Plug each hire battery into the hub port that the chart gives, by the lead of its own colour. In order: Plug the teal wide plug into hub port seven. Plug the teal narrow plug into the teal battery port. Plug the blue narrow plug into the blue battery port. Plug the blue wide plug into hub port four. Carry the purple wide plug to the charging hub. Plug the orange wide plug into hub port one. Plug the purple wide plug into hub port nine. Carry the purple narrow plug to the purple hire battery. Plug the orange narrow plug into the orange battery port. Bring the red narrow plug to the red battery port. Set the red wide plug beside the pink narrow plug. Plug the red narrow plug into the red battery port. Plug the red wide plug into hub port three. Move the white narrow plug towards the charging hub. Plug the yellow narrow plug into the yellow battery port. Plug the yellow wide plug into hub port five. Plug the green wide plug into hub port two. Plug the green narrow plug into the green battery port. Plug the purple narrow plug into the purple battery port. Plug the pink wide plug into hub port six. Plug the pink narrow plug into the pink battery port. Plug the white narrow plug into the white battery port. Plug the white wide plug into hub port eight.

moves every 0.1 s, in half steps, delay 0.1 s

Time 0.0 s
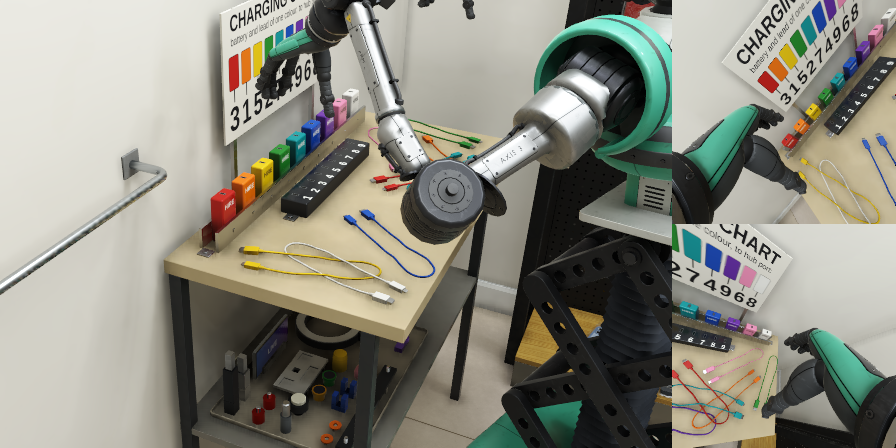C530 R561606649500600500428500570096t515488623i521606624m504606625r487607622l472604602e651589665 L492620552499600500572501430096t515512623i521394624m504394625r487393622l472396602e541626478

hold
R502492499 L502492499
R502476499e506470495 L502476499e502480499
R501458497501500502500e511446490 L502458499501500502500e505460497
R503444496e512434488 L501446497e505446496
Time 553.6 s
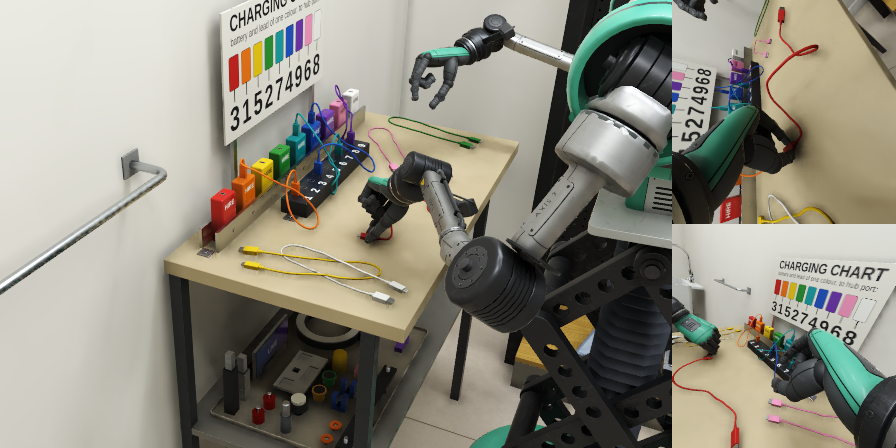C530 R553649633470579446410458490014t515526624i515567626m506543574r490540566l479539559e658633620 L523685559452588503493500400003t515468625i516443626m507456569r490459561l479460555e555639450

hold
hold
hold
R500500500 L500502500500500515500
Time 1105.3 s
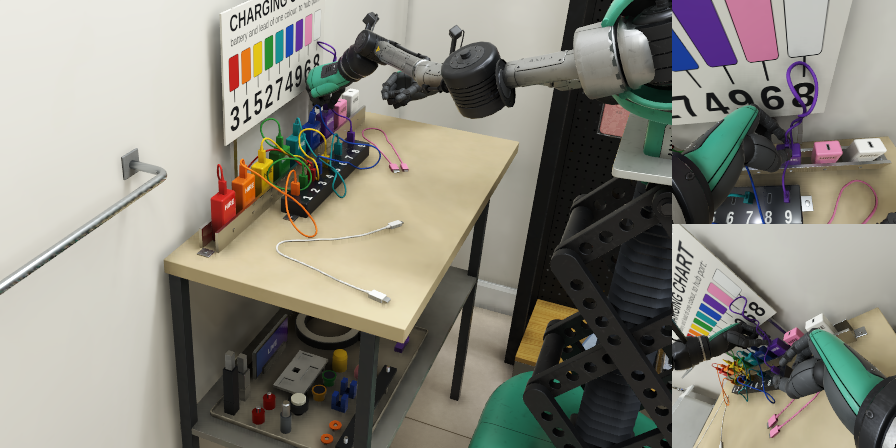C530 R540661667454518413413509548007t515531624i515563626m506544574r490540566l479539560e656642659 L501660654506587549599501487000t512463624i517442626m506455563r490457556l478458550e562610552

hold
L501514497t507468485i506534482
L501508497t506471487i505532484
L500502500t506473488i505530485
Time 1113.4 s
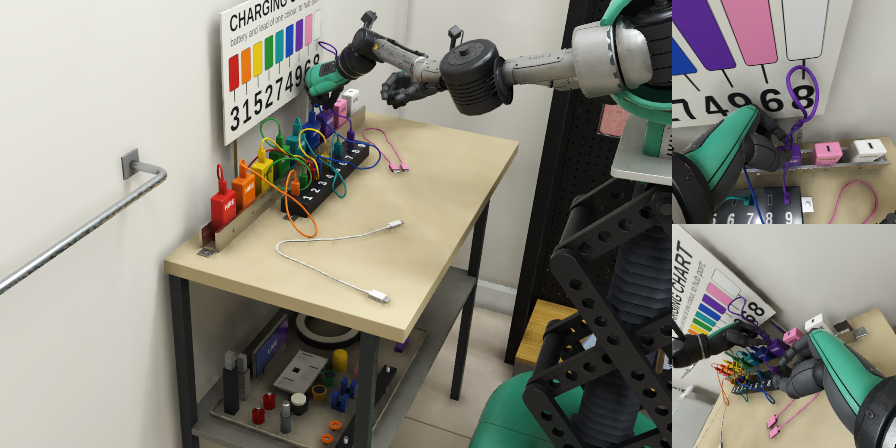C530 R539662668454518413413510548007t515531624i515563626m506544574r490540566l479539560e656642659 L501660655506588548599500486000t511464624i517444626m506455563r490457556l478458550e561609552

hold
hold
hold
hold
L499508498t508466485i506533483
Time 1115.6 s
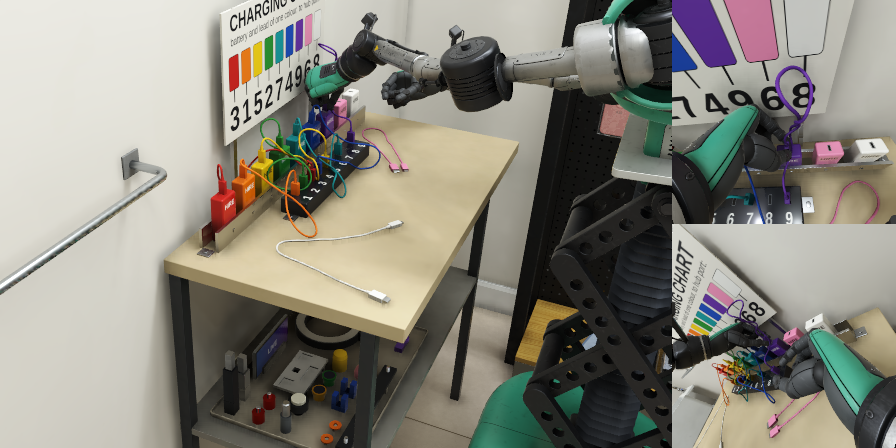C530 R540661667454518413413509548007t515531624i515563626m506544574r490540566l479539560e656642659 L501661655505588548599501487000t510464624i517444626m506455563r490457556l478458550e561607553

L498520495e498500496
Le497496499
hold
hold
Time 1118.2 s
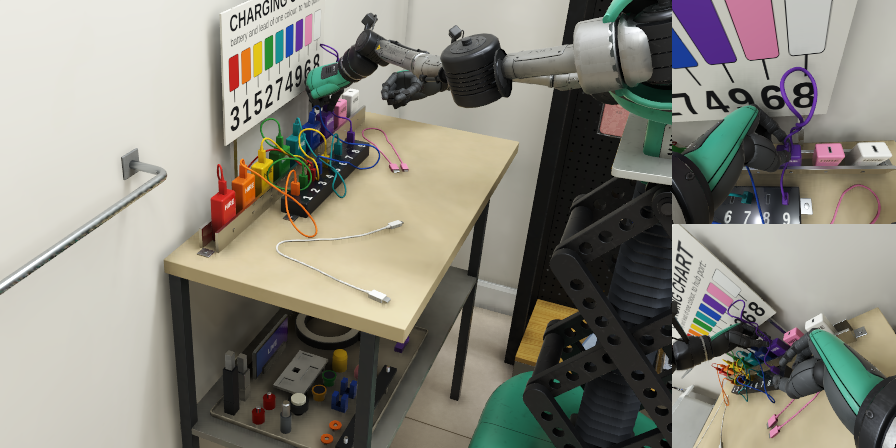C530 R539662668454518413413509548007t515531624i515563626m506544574r490540566l479539560e656642659 L501661655504588548600501491000t508465624i517446626m506455563r490457556l478458550e561606553

Lt509473490
Li504523489
Lt509474491i504522490
Li504522490
hold
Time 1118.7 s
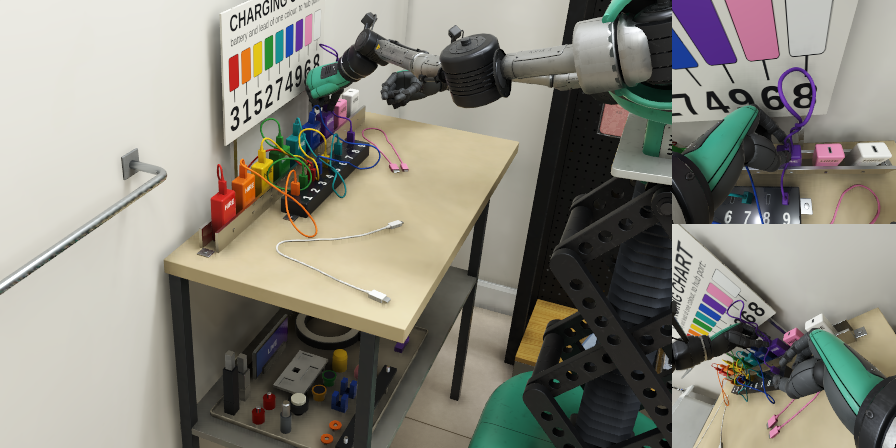C530 R539662668454518413413509548007t515531624i515563626m506544574r490540566l479539560e656642659 L501661655504588548600501491000t508466625i516446626m506455563r490457556l478458550e561606553

hold
Lt508477492i503519492m500500501r500500501l500500501
Lt507488496i501507496m500500502r500500503
Lt506501499i497494499m500501508r500502507l501502505
Lt505506499i495489499m500500508r500503508l501503508
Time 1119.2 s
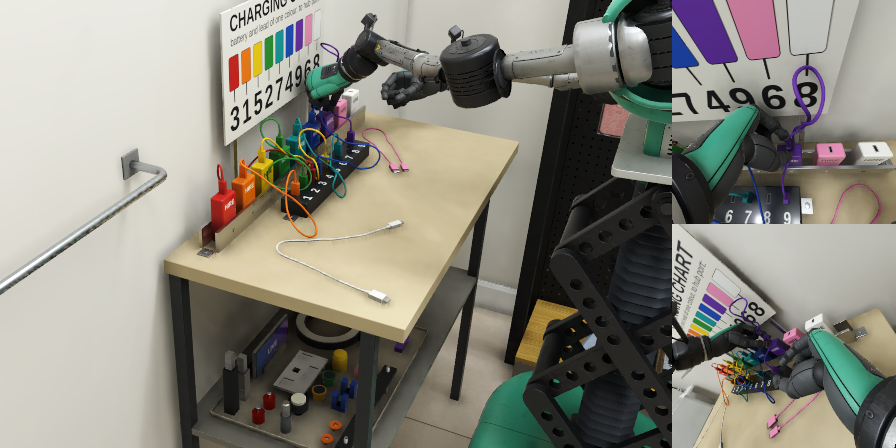C530 R539662668454518413413509548007t515531624i515563626m506544574r490540566l479539560e656642659 L501661654504588548600501491001t511466625i519444626m506455564r490457558l478458551e561606553

Lt505507500i498490500m500500505r500502506l501502507
Lt503506500i498493500m500500502r500501503l500501505
Lt500502500i499498500m500500502r500500502l500500504
hold
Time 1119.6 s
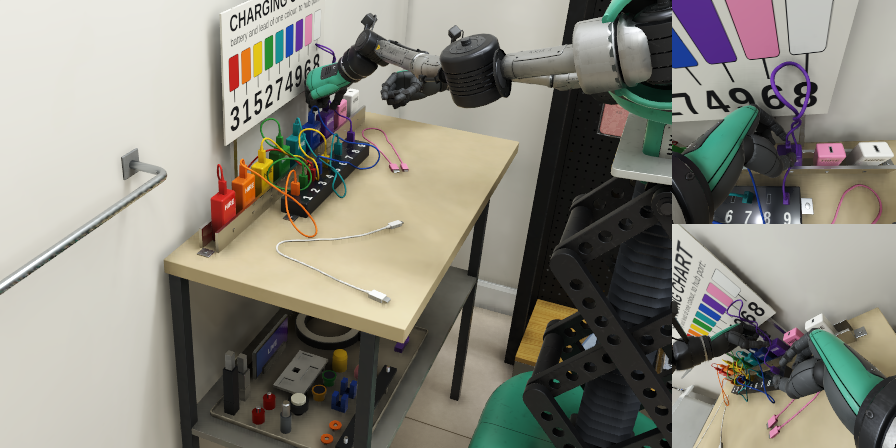C530 R539662668454518413413510548007t515531624i515563626m506544574r490540566l479539560e656642659 L500661654503588548600501491013t516472624i515434625m506456571r490460565l479461560e561606553

Lm500500502
hold
Lm500501501
Ll501500500
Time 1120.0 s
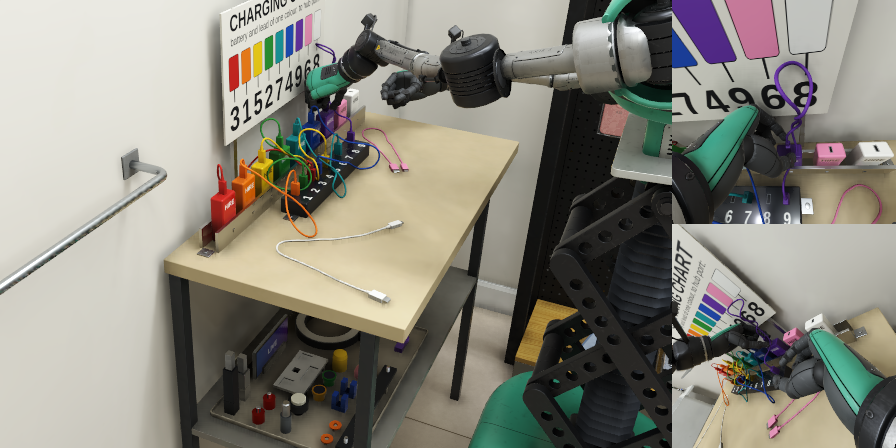C530 R539662668454518413413510548007t515531624i515563626m506544574r490540566l479539560e656642659 L501662654504588548600501491012t515472624i515434625m507456573r490460566l479461562e561606553

Ll501500499
hold
hold
Ll500499499
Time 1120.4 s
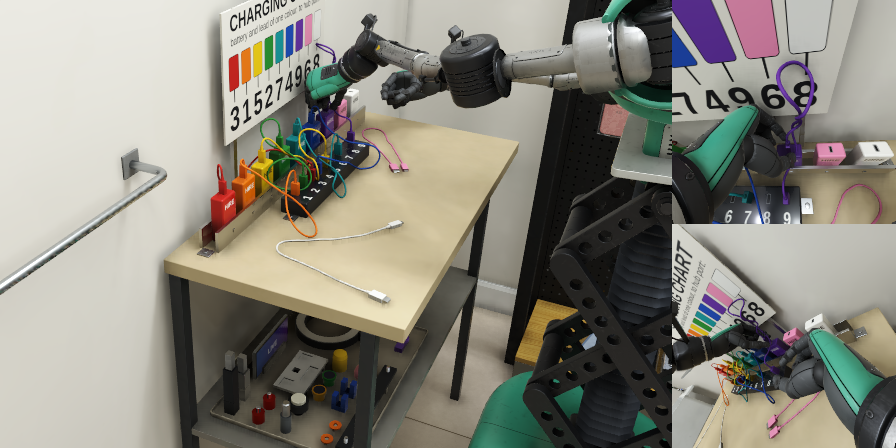C530 R539662668454518413413510548007t515531624i515563626m506544574r490540566l479539560e656642659 L501662654504588548600501491012t515472624i515434625m507456574r490460566l479461561e561606553

hold
L500500500l500499499
Ll500500499
hold
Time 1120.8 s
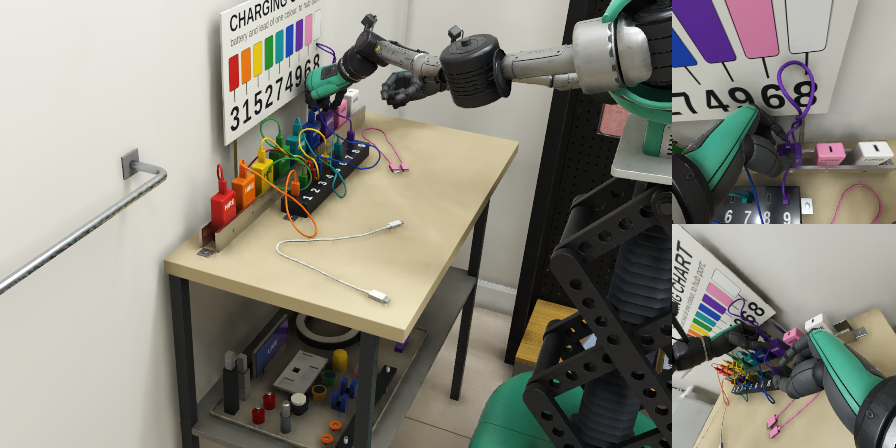C530 R539662668454518413413510548007t515531624i515563626m506544574r490540566l479539560e656642659 L501662654504588548600501491012t515472624i515434625m507456574r490460566l479460560e561606553

hold
hold
hold
hold
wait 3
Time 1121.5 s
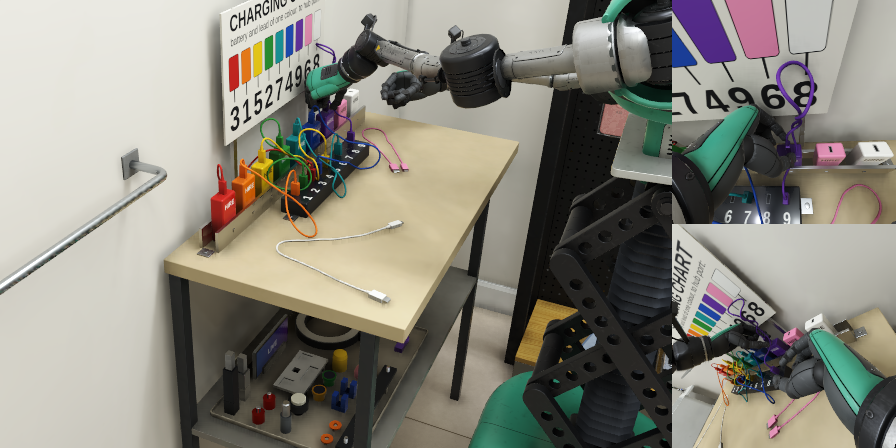C530 R539662668454518413413510548007t515531624i515563626m506544574r490540566l479539560e656642659 L501662654504588548600501491012t515472624i515434625m507456574r490460566l479461559e561606553

hold
hold
Ll500501501
hold
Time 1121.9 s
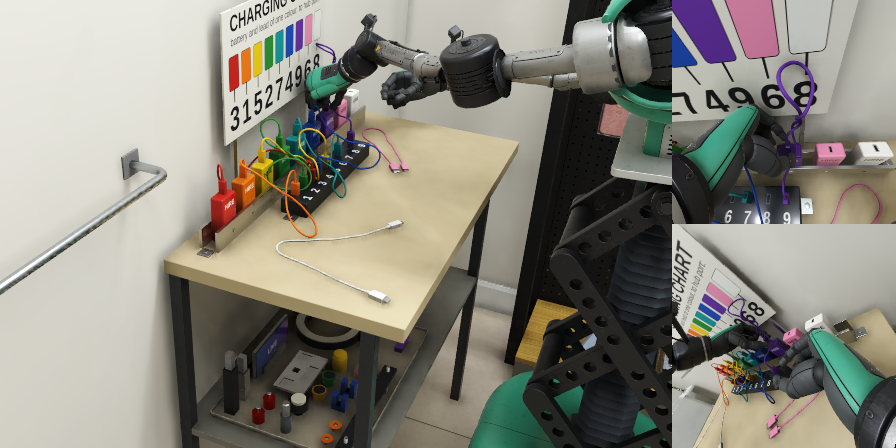C530 R539662668454518413413510548007t515531624i515563626m506544574r490540566l479539560e656642659 L501662654504588548600501491012t515472624i515434625m507456574r490460566l479461559e561606553

hold
hold
hold
Ll500499500
hold
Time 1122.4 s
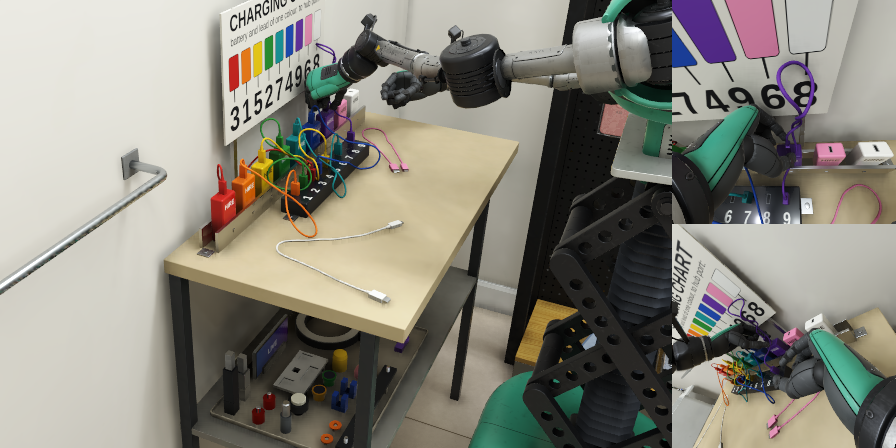C530 R539662668454518413413510548007t515531624i515563626m506544574r490540566l479539560e656642659 L501662654504588548600501491012t515472624i515434625m507456574r490460566l479462560e561606553

Ll501499499
hold
hold
hold
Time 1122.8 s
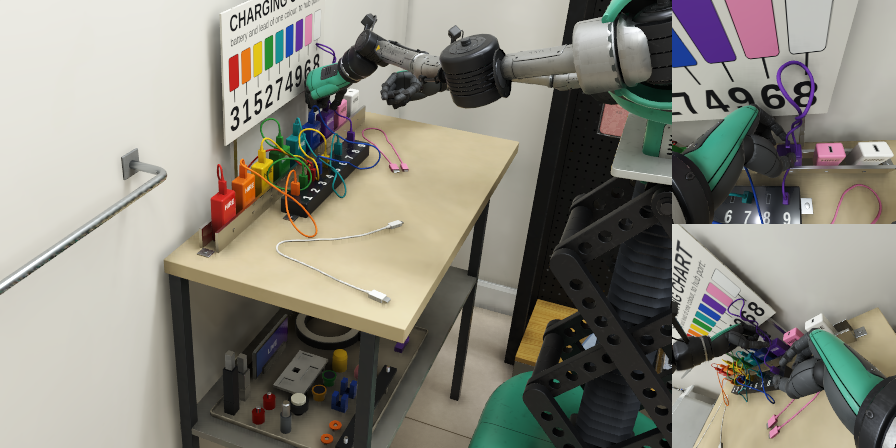C530 R539662668454518413413510548007t515531624i515563626m506544574r490540566l479539560e656642659 L501662655504588548600501491012t515472624i515434625m507456574r490460566l479461559e561606553

hold
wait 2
Ll500501500
hold
hold
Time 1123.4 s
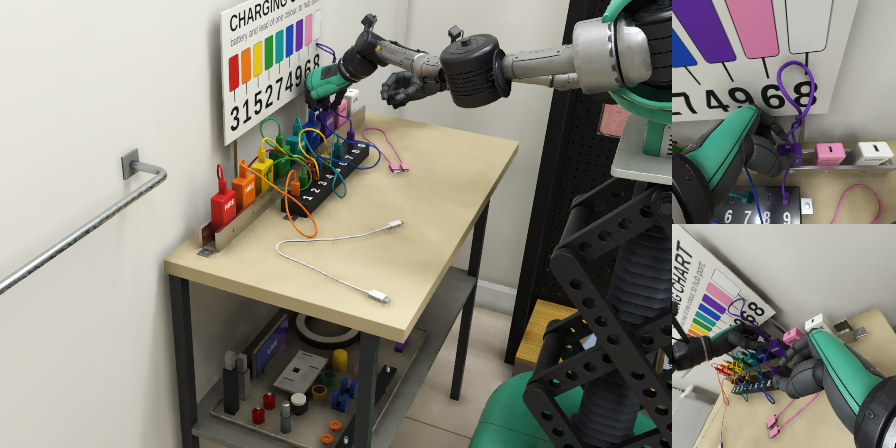C530 R539662668454518413413510548007t515531624i515563626m506544574r490540566l479539560e656642659 L501662654504588548600501491012t515472624i515434625m507456574r490460566l479461559e561606553

Ll500500501
hold
hold
hold
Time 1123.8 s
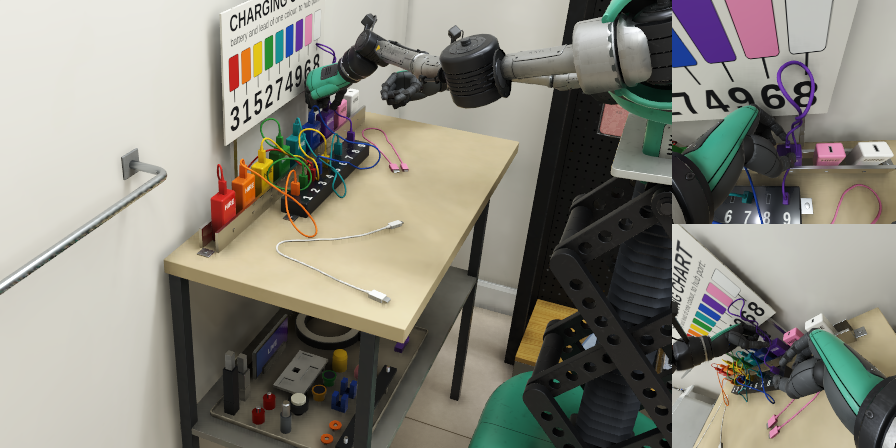C530 R539662668454518413413510548007t515531624i515563626m506544574r490540566l479539560e656642659 L501662654504588548600501491012t515472624i515434625m507456574r490460566l479461560e561606553

hold
hold
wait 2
Ll500499499
hold
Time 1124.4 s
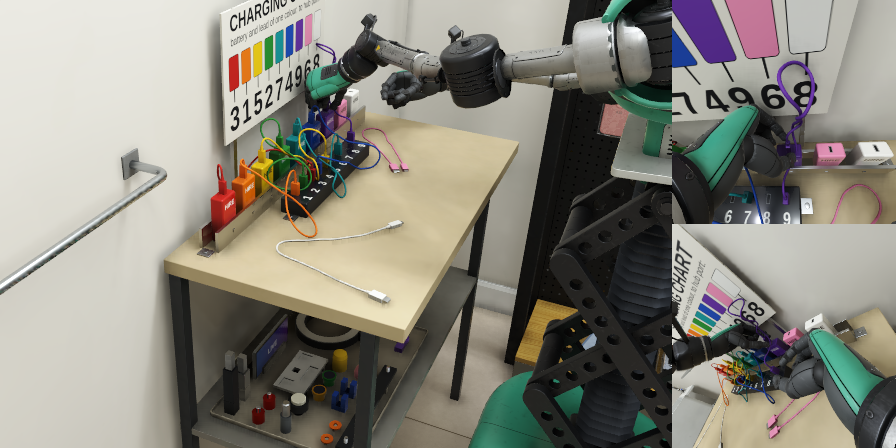C530 R539662668454518413413510548007t515531624i515563626m506544574r490540566l479539560e656642659 L501662654504588548600501491012t515472624i515434625m507456574r490460566l479461560e561606553

hold
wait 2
Ll500501500
hold
Ll500501501
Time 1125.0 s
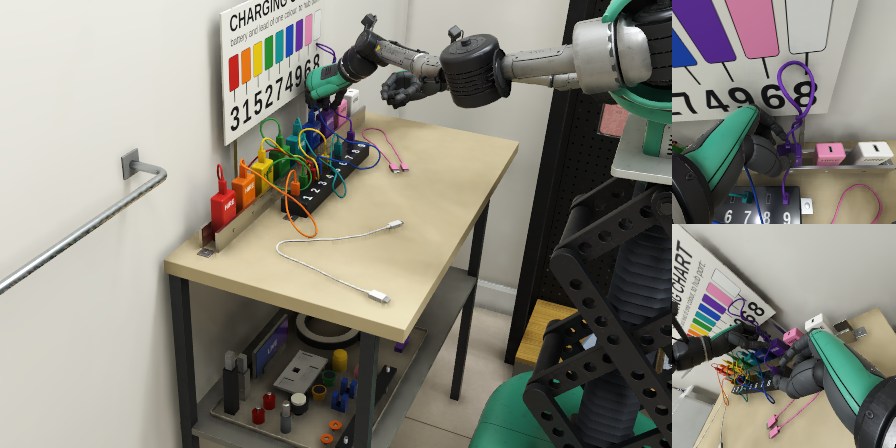C530 R539662668454518413413510548007t515531624i515563626m506544574r490540566l479539560e656642659 L501662654504588548600501491012t515472624i515434625m507456574r490460566l479461559e561606553

hold
hold
hold
Ll501499500
hold
